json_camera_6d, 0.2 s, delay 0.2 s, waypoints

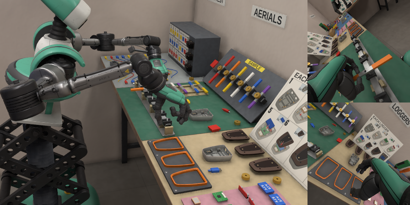R 52 56 1063, -4 91 42, 95 -10 29, 51, tips 16 14 124, 24 79 125, 6 80 125, -10 40 66, -21 39 60. L 5 -59 1551, -2 90 43, -30 -42 86, 2, tips 18 -34 106, 19 -57 108, 6 -45 62, -10 -43 56, -22 -42 51. Base. Camera 670, 4 -91 -42
{"right": {"position": [0.052, 0.056, 1.063], "rotation": [-0.304, -0.412, 0.859, 0.952, -0.097, 0.291], "gripper": 0.051, "thumb": [0.016, 0.014, 0.124], "index": [0.024, 0.079, 0.125], "middle": [0.006, 0.080, 0.125], "ring": [-0.010, 0.040, 0.066], "little": [-0.021, 0.039, 0.060]}, "left": {"position": [0.005, -0.059, 1.551], "rotation": [-0.955, 0.109, -0.277, -0.297, -0.416, 0.860], "gripper": 0.002, "thumb": [0.018, -0.034, 0.106], "index": [0.019, -0.057, 0.108], "middle": [0.006, -0.045, 0.062], "ring": [-0.010, -0.043, 0.056], "little": [-0.022, -0.042, 0.051]}, "base": [0.000, 0.000, 0.000]}

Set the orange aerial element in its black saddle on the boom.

{"right": {"position": [0.052, 0.055, 1.063], "rotation": [-0.303, -0.399, 0.865, 0.952, -0.089, 0.292], "gripper": 0.051, "thumb": [0.016, 0.014, 0.124], "index": [0.024, 0.079, 0.125], "middle": [0.006, 0.080, 0.125], "ring": [-0.010, 0.040, 0.066], "little": [-0.022, 0.039, 0.059]}, "left": {"position": [0.004, -0.054, 1.554], "rotation": [-0.953, 0.110, -0.281, -0.301, -0.409, 0.861], "gripper": 0.000, "thumb": [0.018, -0.042, 0.102], "index": [0.021, -0.048, 0.102], "middle": [0.006, -0.045, 0.062], "ring": [-0.010, -0.043, 0.056], "little": [-0.021, -0.042, 0.051]}, "base": [0.000, 0.000, 0.000]}
